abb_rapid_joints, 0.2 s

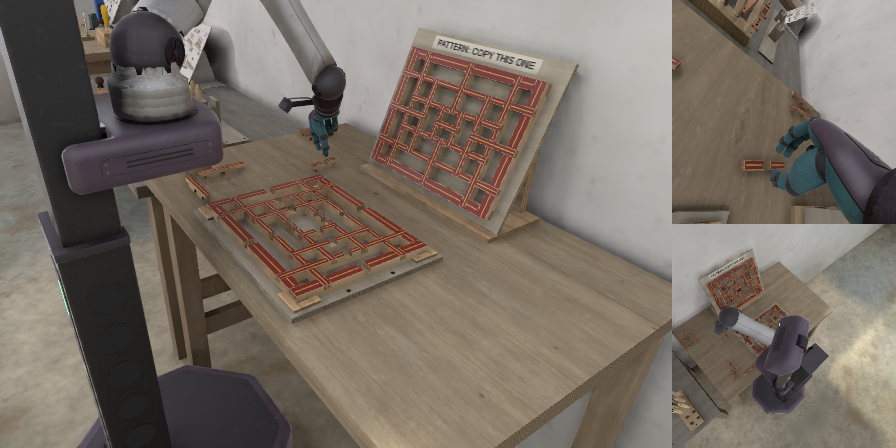R joints -33 59 -32 107 -68 -53 26, 517 156 878, 18 -3 -98, 32 95 3, 26, tips 15 25 125, 23 66 126, 6 66 125, -10 40 66, -22 39 59. Torso joints 782. Base. Camera -189 -884 1377, 51 70 -50, 82 -57 3
MoveAbsJ [-33.4,58.9,-32.1,107.2,-68.4,-52.7,25.6], vmax, fine, tool0;
g_MoveTo 25.8;
Set_thumb [14.9,25.1,124.6];
Set_index [23.4,65.7,125.6];
Set_middle [6.1,66.1,125.3];
Set_ring [-9.9,40.0,66.1];
Set_little [-21.7,39.1,59.4];
Set_torso [782.1];
Set_base [0.0,0.0,0.0];

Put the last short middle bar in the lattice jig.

MoveAbsJ [-29.2,63.0,-33.4,96.3,-88.2,-64.0,30.3], vmax, fine, tool0;
g_MoveTo 21.8;
Set_thumb [14.9,28.6,124.0];
Set_index [23.4,64.3,125.1];
Set_middle [6.1,64.7,124.9];
Set_ring [-9.9,40.0,66.2];
Set_little [-21.5,39.1,59.5];
